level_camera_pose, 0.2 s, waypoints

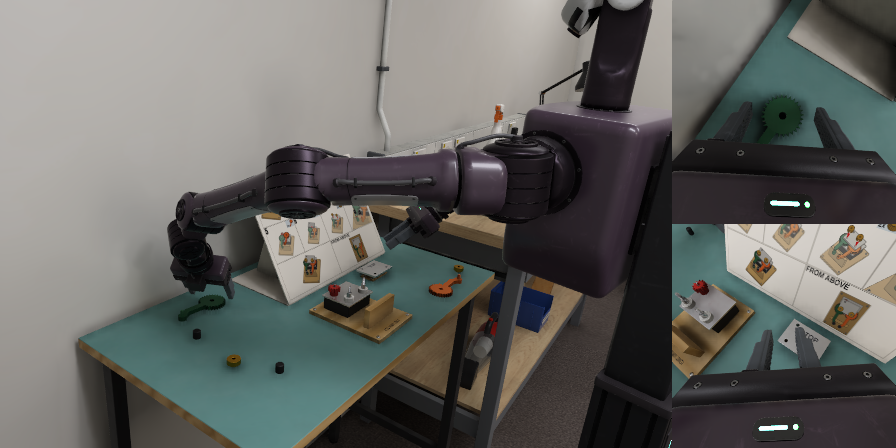R 167 491 1239, -76 65 -4, -6 -1 100, 28. L -241 567 1069, 9 82 56, 99 0 -15, 78. Base. Camera 604, 2 35 94, 100 -6 0
R542623560424565496494499600028 L440642517509582556599500485078 B500500500

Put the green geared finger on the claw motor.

R542623560424565496494500600028 L440646518508582557599500486078
